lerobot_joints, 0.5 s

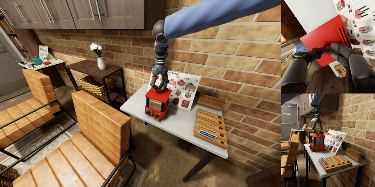R joints 131 22 -123 107 -68 33 -133, 702 -106 212, -3 -4 -100, 54 -84 2, 15, tips 0 -19 176, 15 17 177, -15 20 178. Torso joints 602. Base. Head 4 37. Camera 128 -21 588, 80 7 -60, 7 -100 -2
{"j1.pos": 130.9, "j2.pos": 21.7, "j3.pos": -123.3, "j4.pos": 107.1, "j5.pos": -67.9, "j6.pos": 32.8, "j7.pos": -133.4, "grip.pos": 10, "thumb_x.pos": 0.0, "thumb_y.pos": -19.5, "thumb_z.pos": 176.1, "index_x.pos": 15.2, "index_y.pos": 16.5, "index_z.pos": 176.7, "middle_x.pos": -15.2, "middle_y.pos": 19.8, "middle_z.pos": 177.6, "t1.pos": 602.5, "forward.pos": 0.0, "left.pos": 0.0, "turn_left.pos": 0.0, "pan.pos": 4.0, "tilt.pos": 37.1}

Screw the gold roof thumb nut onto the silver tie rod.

{"j1.pos": 128.5, "j2.pos": 23.6, "j3.pos": -120.3, "j4.pos": 106.3, "j5.pos": -70.4, "j6.pos": 32.2, "j7.pos": -102.4, "grip.pos": 0, "thumb_x.pos": 0.0, "thumb_y.pos": -7.3, "thumb_z.pos": 172.0, "index_x.pos": 15.2, "index_y.pos": 9.4, "index_z.pos": 174.8, "middle_x.pos": -15.2, "middle_y.pos": 7.8, "middle_z.pos": 173.6, "t1.pos": 602.5, "forward.pos": 0.0, "left.pos": 0.0, "turn_left.pos": 0.0, "pan.pos": 4.0, "tilt.pos": 37.1}
